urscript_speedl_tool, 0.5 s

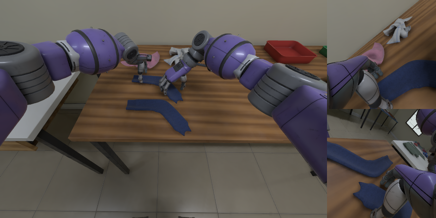R 47 408 436, -3 99 10, -95 0 -32, 70, tips 15 5 125, 21 89 126, 4 89 125, -13 90 121. L -106 406 542, 0 100 0, -11 0 -99, 69, tips 15 -5 125, 21 -89 126, 4 -89 125, -13 -90 122. Base. Head 0 52. Camera 436, 0 78 62, 100 0 0

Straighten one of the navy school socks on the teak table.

speedl(in_tool([0.002, 0.001, 0.034, 0.00, 0.00, 0.00]), a=5) # right
rq_move(70) # right
set_thumb([0.000, 0.000, 0.000]) # right
set_index([0.000, 0.000, 0.000]) # right
set_middle([0.000, 0.000, 0.000]) # right
set_ring([0.000, 0.000, 0.000]) # right
speedl(in_tool([0.000, -0.005, 0.035, 0.00, 0.00, 0.00]), a=5) # left
rq_move(71) # left
set_thumb([0.000, 0.000, 0.000]) # left
set_index([0.000, 0.000, 0.000]) # left
set_middle([0.000, 0.000, 0.000]) # left
set_ring([0.000, 0.000, 0.000]) # left
set_base([0.000, 0.000, 0.000])
set_head([0.00, 0.00])
